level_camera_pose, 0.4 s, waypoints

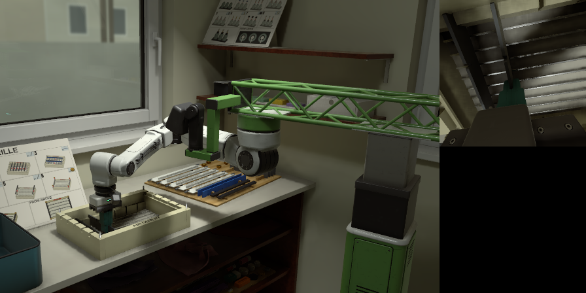R -361 647 1396, 0 100 1, 69 0 72, 3. Base. Camera 678, 1 25 97, 100 -3 0
R410662599500600501569500572003 B500500500

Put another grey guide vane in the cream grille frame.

R409662599500600500569500572014
